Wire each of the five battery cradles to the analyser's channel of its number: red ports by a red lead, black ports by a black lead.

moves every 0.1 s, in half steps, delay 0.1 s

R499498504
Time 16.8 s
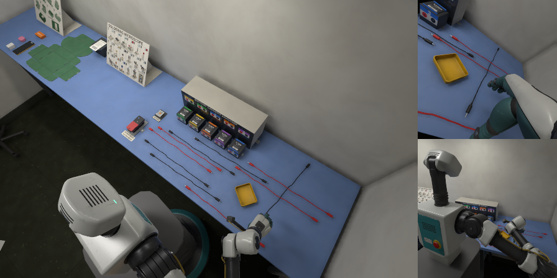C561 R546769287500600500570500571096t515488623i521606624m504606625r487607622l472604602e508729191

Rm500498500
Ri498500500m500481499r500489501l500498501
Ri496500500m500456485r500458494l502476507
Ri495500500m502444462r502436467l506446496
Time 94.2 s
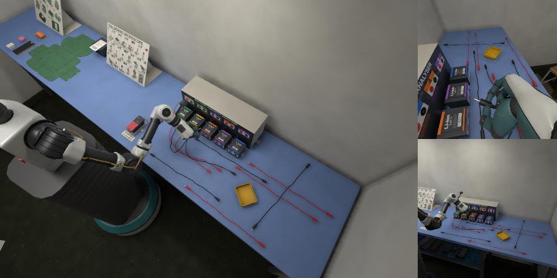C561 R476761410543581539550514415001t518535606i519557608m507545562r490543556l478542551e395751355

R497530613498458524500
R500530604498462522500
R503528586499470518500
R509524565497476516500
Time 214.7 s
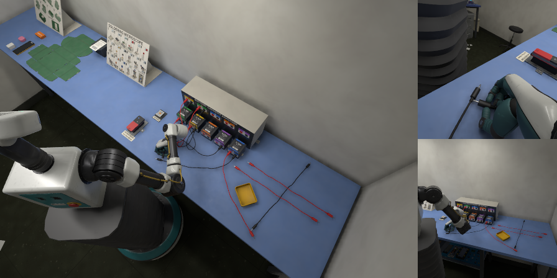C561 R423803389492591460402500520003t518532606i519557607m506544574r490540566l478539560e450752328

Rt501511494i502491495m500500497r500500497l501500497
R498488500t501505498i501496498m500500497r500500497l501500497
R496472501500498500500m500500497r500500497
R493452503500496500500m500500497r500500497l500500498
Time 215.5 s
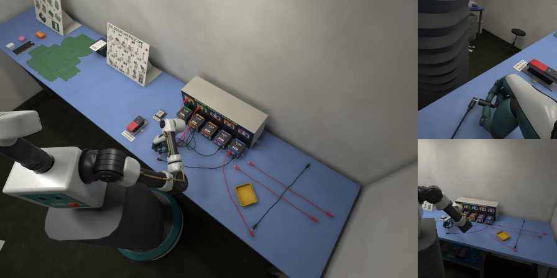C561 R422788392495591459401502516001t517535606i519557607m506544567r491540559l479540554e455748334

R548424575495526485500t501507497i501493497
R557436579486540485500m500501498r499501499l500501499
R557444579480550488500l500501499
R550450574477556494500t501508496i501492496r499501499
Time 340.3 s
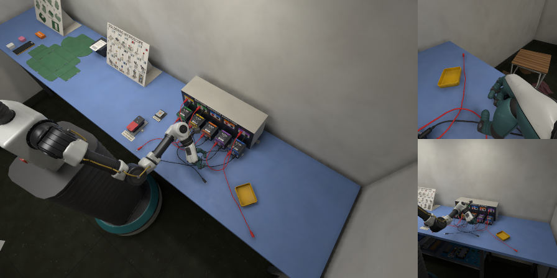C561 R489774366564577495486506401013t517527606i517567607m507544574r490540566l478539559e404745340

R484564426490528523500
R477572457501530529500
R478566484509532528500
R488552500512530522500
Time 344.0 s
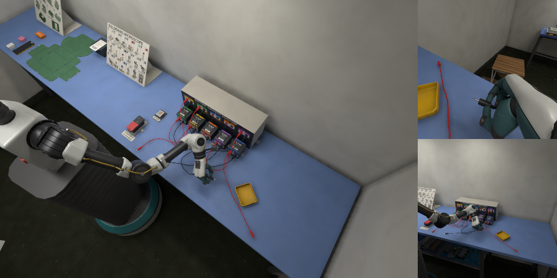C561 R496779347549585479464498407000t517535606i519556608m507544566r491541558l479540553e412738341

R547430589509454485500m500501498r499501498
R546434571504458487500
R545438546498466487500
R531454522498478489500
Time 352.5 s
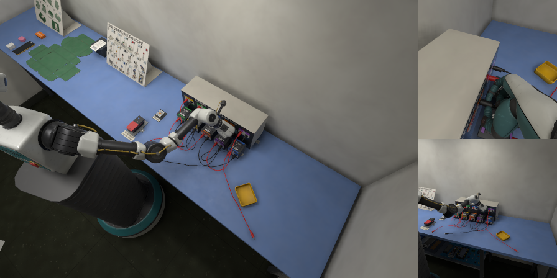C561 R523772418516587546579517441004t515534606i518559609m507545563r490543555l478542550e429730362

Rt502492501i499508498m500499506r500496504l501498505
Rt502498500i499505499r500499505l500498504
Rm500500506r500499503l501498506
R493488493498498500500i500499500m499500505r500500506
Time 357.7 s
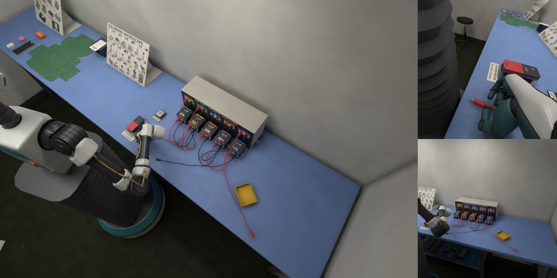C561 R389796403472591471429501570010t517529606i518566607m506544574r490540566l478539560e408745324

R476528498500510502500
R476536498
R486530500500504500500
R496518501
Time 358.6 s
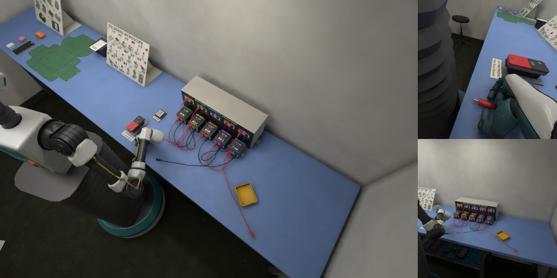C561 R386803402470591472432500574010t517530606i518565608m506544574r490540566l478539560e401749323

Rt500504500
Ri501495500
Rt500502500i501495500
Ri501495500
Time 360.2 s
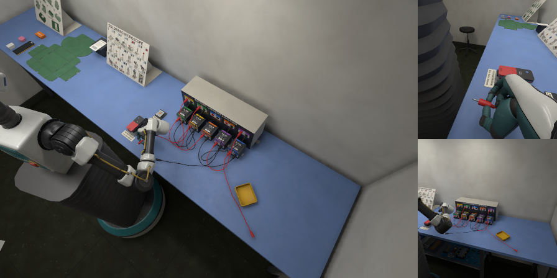C561 R394783405464584460427501569001t518535605i519557607m506544565r490541558l479539553e418739331

R568394508478500498500t501510496i502490495m500501498r499501498
R573396503474508498500t501511494i502489493m500501498
R575400501470514499500t502513493i502487492r499501499l500501499
R581404500465526500500t502515492i503486492r500502499
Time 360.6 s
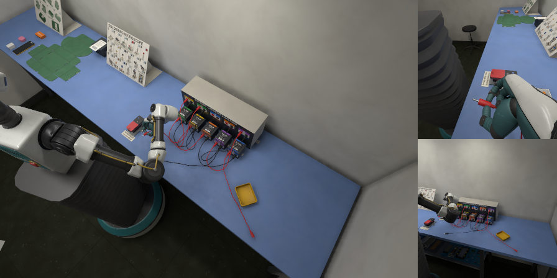C561 R409761406463576447430515570001t518535606i519557607m506545563r490542556l478541551e433723337

R587410499462536499500i503486491l500501500
R587424499461544501500t502514493i503487493l500501500
R585438499461550503500t501511494i502489494
R582452498463554504500t502513493i503488493
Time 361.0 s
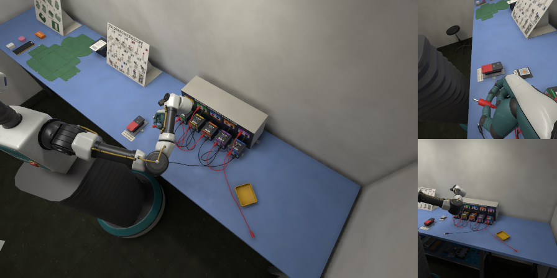C561 R425746406448563442449532580001t518535606i519556607m506545563r490543556l478542551e438712339

R579464500465556504500t501509495i502491495
R575476501467556504500t501506497i501494497
R573484501467556504500t501507496i502493496
R571490500467558502500t501506497i501494497
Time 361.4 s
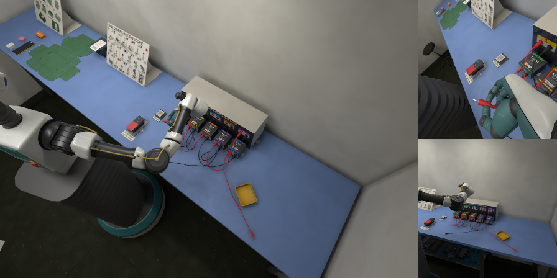C561 R443739406422546457486554583001t518535606i519557608m506545563r490543556l478542551e441704339

R569496500467558502500
R569502500467558500500t501507497i501493496
R564508503468556498500t501508496i502492495
R563516509466556496500t501510495i502490494
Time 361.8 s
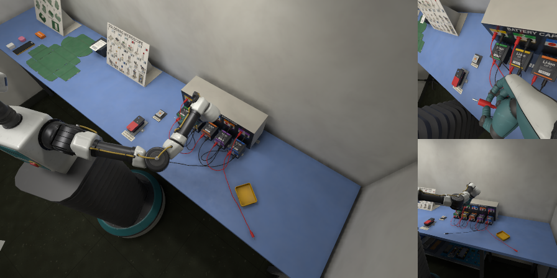C561 R455739407410538479513570570001t518535606i519557608m506545563r490543556l478542551e442703340

R558522514467556494500t501511495
R555528520468556488500t502512494i502488493
R559530521467554480500t502514492i503487492
R560528519470552474500t502515491i503486491
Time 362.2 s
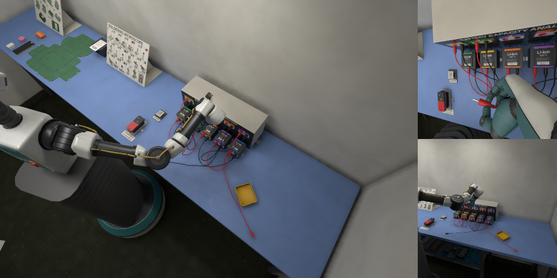C561 R470746412410544509544582537001t518535606i519556607m506545563r490543556l478542551e441707344

R562528517471550469500
R565528511472550463500t502515492
R565526509475546459500
R564524505475544455500
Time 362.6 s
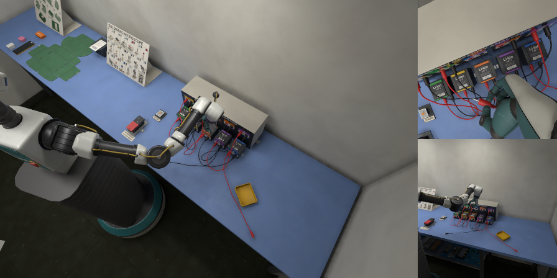C561 R483752415427563526566575505001t518535605i519556607m506545563r490543556l478542551e440710346

R562524503478544453500
R559524500480542450500
R555526497483540448500
R548526494483538448500
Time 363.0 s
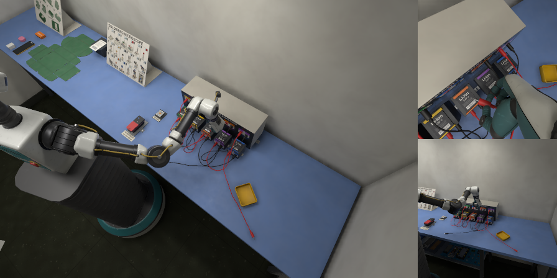C561 R498758416461586532583548472001t518535605i519556607m506545563r490543556l478542551e437717350

R538530494485534447500
R528534493485530447500
R517536493485526447500
R511536496485522447500
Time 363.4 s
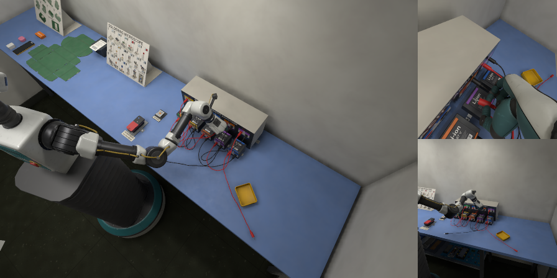C561 R509766414507596526584508447001t518535605i519556607m506545563r490543556l478542551e428731356

R504534501487518449500
R504524513490512452500
R504514521491506458500
R503504517495502473500
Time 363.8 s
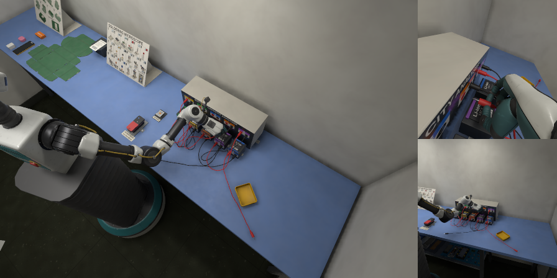C561 R511772415537591517577480440001t518535605i519556607m506545563r490543556l478542551e420739361

R499500506t501513493i502487492
Rt501512494i502489493
Rt501507497i501493496m500501499
Rt501506497
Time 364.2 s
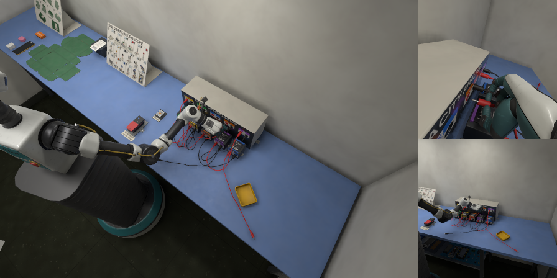C561 R512772417545588515575473440000t517535606i523556607m506545563r490543556l478542551e417742364

hold
Ri499494497
R496494497
hold
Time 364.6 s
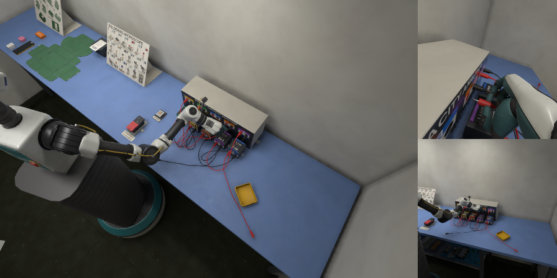C561 R512772417545588515575473440001t518535606i519557607m506546562r490543556l478542551e417742364

hold
hold
R504496503495498503500
R507496505489498506500
R508496510491498507500
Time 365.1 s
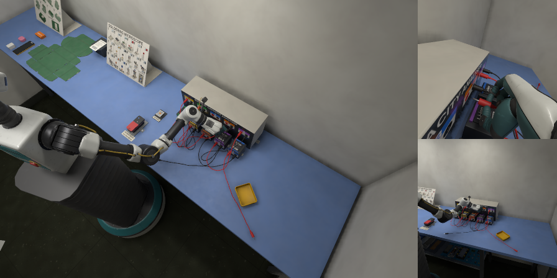C561 R512772416544589515575473440001t518535606i519557607m506546562r490543556l478542551e418742364

R506498511
R505496509
R503496507
hold
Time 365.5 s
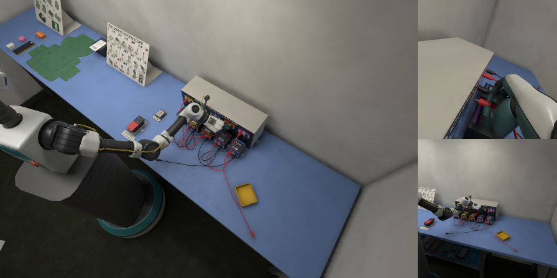C561 R514773418541591511577473442001t518535606i519557607m506546562r490543556l478542551e418740370

hold
R498494500
hold
hold
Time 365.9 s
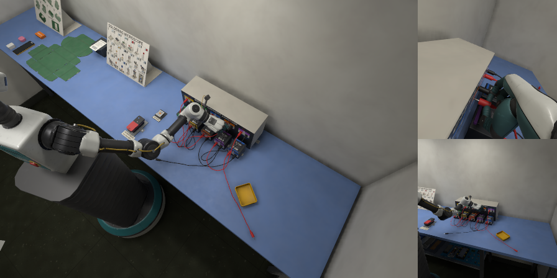C561 R514772419541590511577472442001t518535606i519557607m506546562r490543556l478542551e418740370

R496496501505498495500t502509496i502491495m500499501
R495496505510496492500
R497496508509496493500t501511495i502489494
R501494508t501512494i502488493
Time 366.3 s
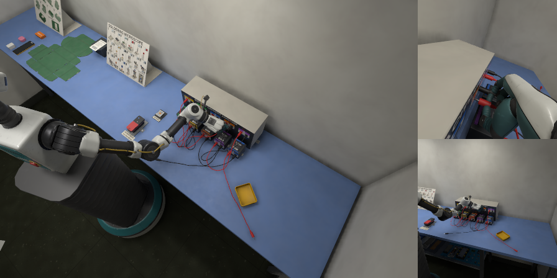C561 R514772419544589515577472442001t518535606i519557607m506545562r490543556l478542551e417741368

R502494511t501514493i503486492
R504496513t502516491i503484490
R504496515t503518490i504482488
R504496515t504520488i505480486
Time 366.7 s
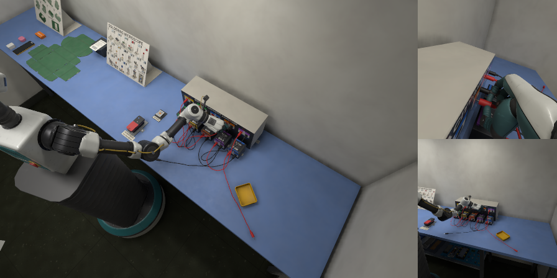C561 R515772420544588517577472442000t517536605i519557608m506545563r490543556l478542551e417740370

R503496517t504522486i505478484
R505496519
R506494521
R508494524
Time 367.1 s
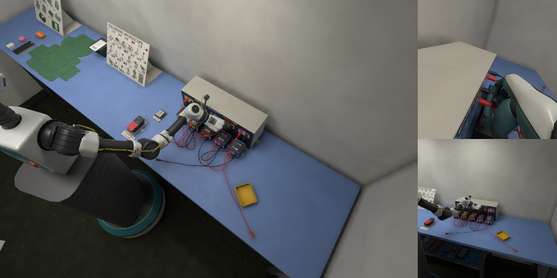C561 R515772421544588516576472442000t517536605i518557608m506545563r490543556l478542551e417740371

R508494526
R508494526
R504494523
R503494519502498498500
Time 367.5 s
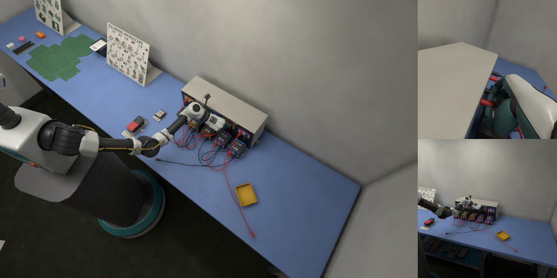C561 R517772423544588516576472442000t515537605i518557608m506545563r490543556l478542551e417739375

R499494508507496493500
R496494499512494490500
R494494499509494493500
hold
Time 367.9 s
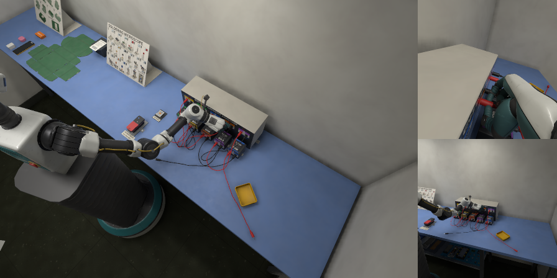C561 R517773422547586521576472442000t515537605i518557608m506545563r490543556l478542551e417740370

R495492503
hold
hold
Rt502512494i503487493
Rt499500500i500499500
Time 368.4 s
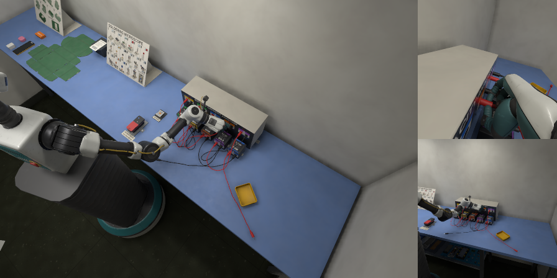C561 R516772422548585523577473442000t516536605i518557608m506545563r490543556l478542551e417741368

Rt500498500i500502500
Rt501496500i500504499
Rt501493500i499507499m500499503r500499502l500499501
Rt501493501i499507499m500499507r500496504l501497503
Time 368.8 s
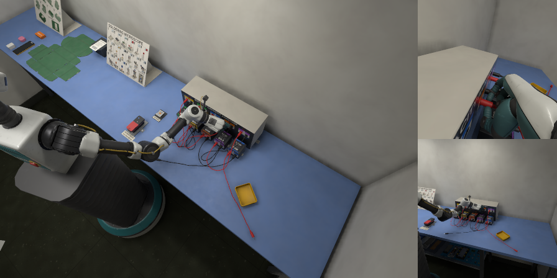C561 R516772423548585523577473442006t516532605i518562608m506544563r490543556l478542551e417741368

Rt501497501i499504500m500498507r500499505l500499504
Rm500500506r500499503l501499503
R493490495500496500500i500499500m500500505r500501505l500501504
R486476489497490504500l501499504
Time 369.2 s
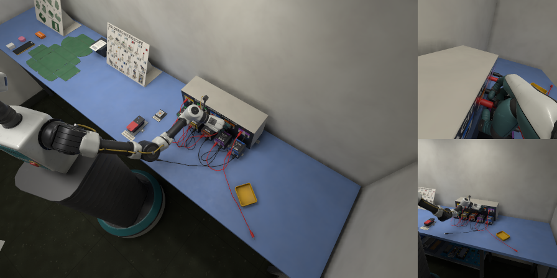C561 R516772423547585523577473443011t517529606i517566608m506543572r490541561l478540555e417741367

R476466488495480505500l501499504
R465462494491470507500m500500501r500500502
R451466504484458507500
R441468514481448507500r500499501
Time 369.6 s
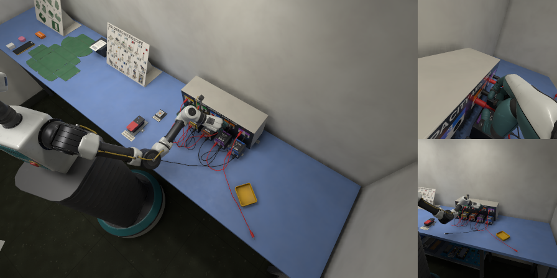C561 R509766422539588526588473462010t517529606i517566608m506543574r490541565l479539559e420740354

R433474523479444506500r500499501
R430480526479442504500
R430486528479440504500
R432494527477440502500
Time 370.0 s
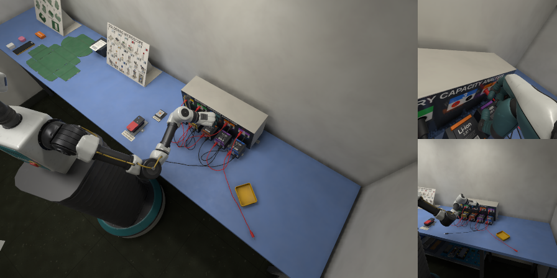C561 R497762426527593526596473498010t517529606i517566608m506543574r490540566l479539559e423737343

R430496526478440500500
R433496525480440501500
R431494524482440499500
R433492525484440497500
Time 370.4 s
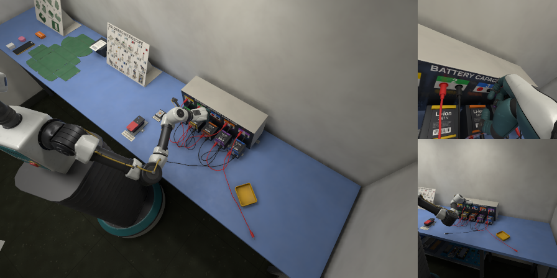C561 R483762431517597520587476542010t517529606i517566608m506543574r490540566l479539559e426732335

R435494521487444496500
R442492518489448494500
R457494515492462497500
R478494508496482499500
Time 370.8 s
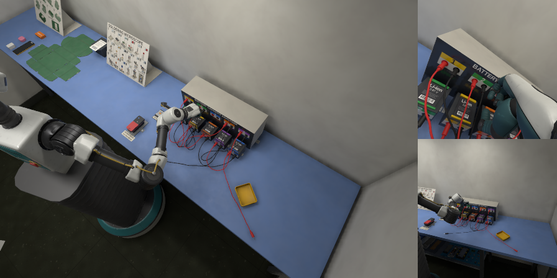C561 R469761435513598517562479576010t517529606i517566608m506543574r490540566l479539559e431723329

hold
R498498502500500500500
hold
B500499499
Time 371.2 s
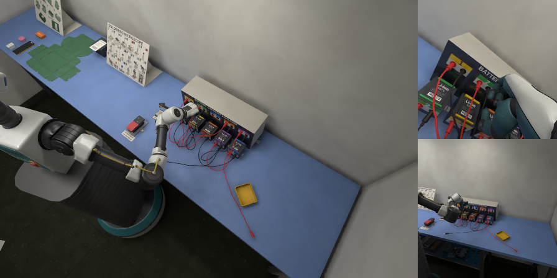C561 R469761435513598516560479577010t517529606i517566608m506543574r490540566l479539559e431722329

B499496489
B496489471
B494482454
B493479447
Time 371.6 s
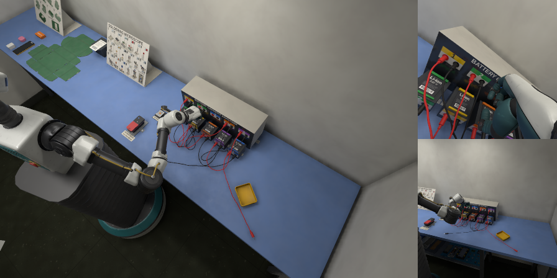C561 R476761422514598515566479572010t517529606i517566608m506543574r490540566l479539559e431722318

B493480450
B495485464
R491492507 B498493483
hold
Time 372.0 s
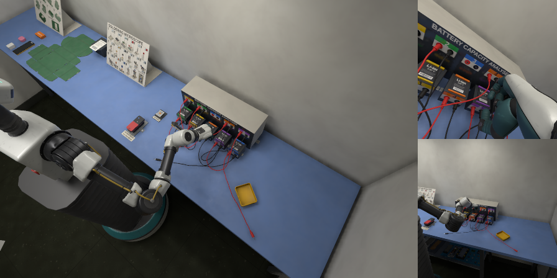C561 R489762399515598514573479565010t517529606i517566608m506543574r490540566l479539559e431722303

hold
hold
hold
hold
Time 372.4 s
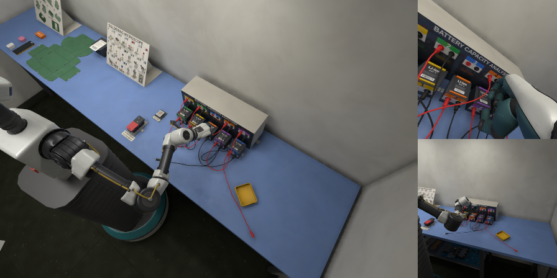C561 R487761401516598514573479565010t517529606i517566608m506543574r490540566l479539559e431722303

hold
hold
hold
hold
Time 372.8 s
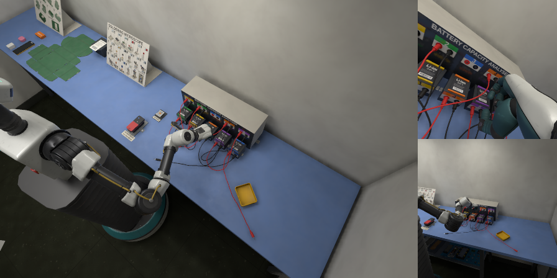C561 R488761400516598514573479565010t517529606i517566608m506543574r490540566l479539559e431722303

hold
R474510498494496499500
R446522493487492496500
R417532486482486497500
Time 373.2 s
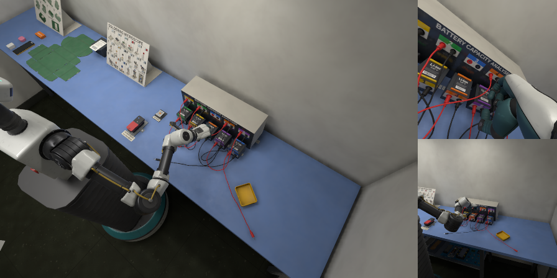C561 R485763400516598512572480567010t517529606i517566608m506543574r490540566l479539559e431723302

R397536484482482499500
R387536484484480501500
R384534490489478506500
R385530496496474513500
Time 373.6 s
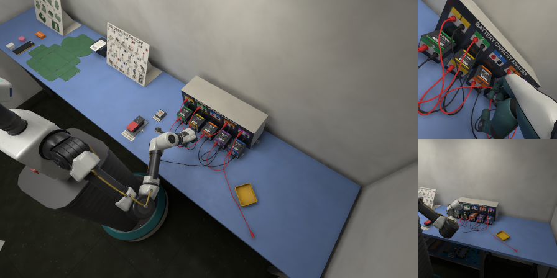C561 R461771396516599502561489578010t517529606i517566608m506543574r490540566l479539559e420732297

R385530498501472520500
R390538491501472527500
R396546480498472532500
R404554467496472536500
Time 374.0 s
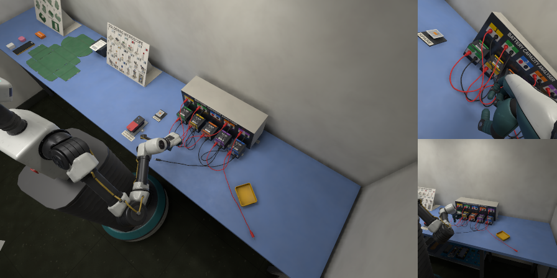C561 R441778394501600503548496588010t517529606i517566608m506543574r490540566l479539559e414734292

R412560458495470538500
R426558459501468541500
R439552463507472542500
R466542476516486535500
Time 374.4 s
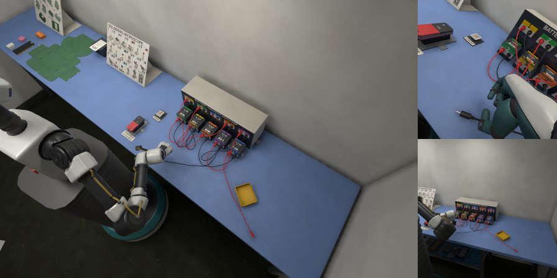C561 R423789385475597500527507596010t517529606i517566608m506543574r490540566l479539559e418722285

R488536486522500526500
R503520496516506515500
hold
hold
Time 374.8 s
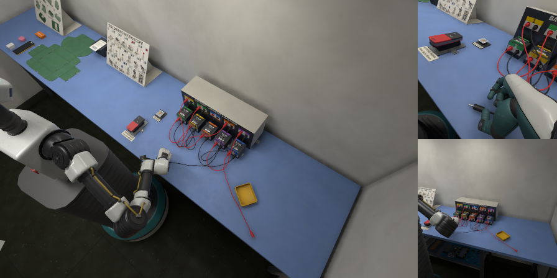C561 R420795382460591510525500597010t517529606i517566608m506543574r490540566l479539559e421716283

R500498502
hold
hold
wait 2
R499500504
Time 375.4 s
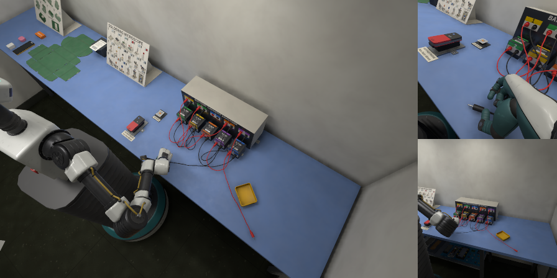C561 R420795382460591510525500597010t517529606i517566608m506543574r490540566l479539559e421715283

hold
R499500504
hold
hold
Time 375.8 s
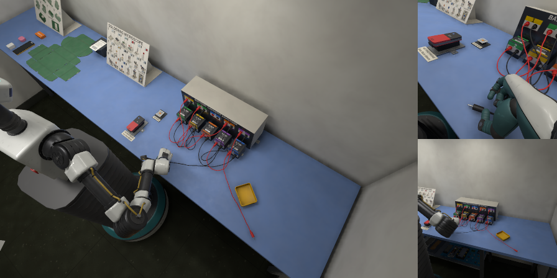C561 R420796382460591510525500597010t517529606i517566608m506543574r490540566l479539559e420716283

hold
R491514503500496498500
R483530503500492498500
R483536505
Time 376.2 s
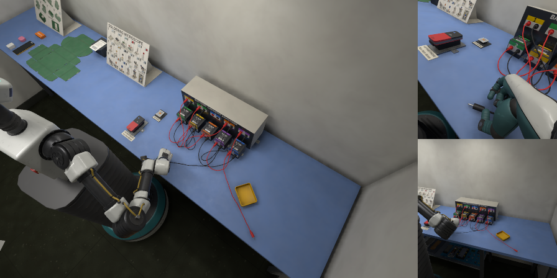C561 R419799382460591509523500597010t517529606i517566608m506543574r490540566l479539559e415723283

R489530504498496500500
R495518503
hold
hold
